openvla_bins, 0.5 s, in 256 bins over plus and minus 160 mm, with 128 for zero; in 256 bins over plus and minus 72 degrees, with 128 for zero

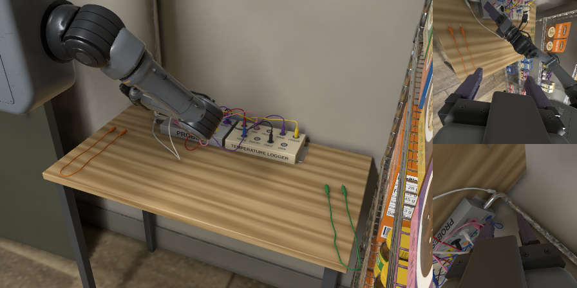R -248 -165 1548, 9 10 99, -63 -76 13, 52. L -490 -303 1341, 69 71 15, 47 -28 -84, 94. Base. Camera 844, 0 -84 -54

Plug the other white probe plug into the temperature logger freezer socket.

121 153 180 134 126 54 146 128 128 128 128 128 128 255 128 128 128
